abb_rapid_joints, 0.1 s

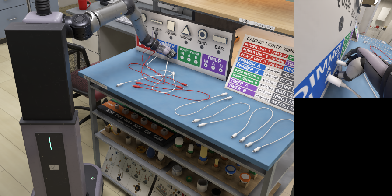R joints 111 46 -6 74 72 52 8, 414 -628 903, 37 -51 -77, -69 -71 14, 12, tips 15 22 90, 14 58 91, 5 37 60, -8 33 57. Torso joints 837. Base. Camera -1522 -434 1796, 85 -2 -52, -2 -100 1
MoveAbsJ [110.9,46.4,-5.6,73.6,72.4,51.6,8.2], vmax, fine, tool0;
g_MoveTo 12.3;
Set_thumb [14.8,22.4,90.4];
Set_index [14.3,57.9,91.1];
Set_middle [5.3,36.7,60.4];
Set_ring [-8.5,33.1,57.1];
Set_torso [836.9];
Set_base [0.0,0.0,0.0];

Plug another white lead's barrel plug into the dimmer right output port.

MoveAbsJ [115.3,46.8,-8.4,78.4,70.3,52.4,10.3], vmax, fine, tool0;
g_MoveTo 14.8;
Set_thumb [15.4,19.8,90.6];
Set_index [14.3,57.6,91.2];
Set_middle [5.3,37.1,62.9];
Set_ring [-8.6,33.5,58.5];
